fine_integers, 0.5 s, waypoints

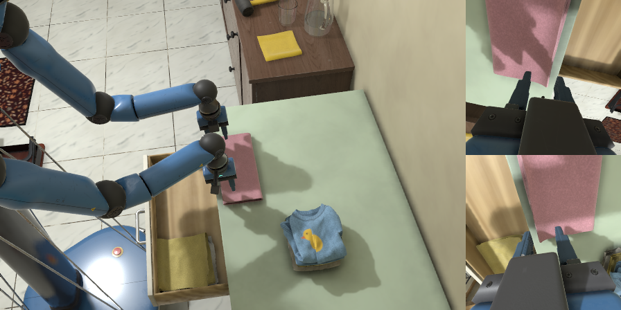R 561 20 860, 10 0 -100, 100 -1 10, 42. L 564 227 861, 10 0 -100, -100 1 -10, 43. Base. Camera 535 -806 2172, 4 58 -81, 99 -14 -5
56136,2001,86000,21857,21597,1063,4168,56398,22715,86120,-21605,21796,-1063,4342,0,0,0

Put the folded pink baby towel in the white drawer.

56489,1968,82323,21812,21559,1133,4168,56779,22696,82480,-21604,21793,-1065,4342,9,-5,0
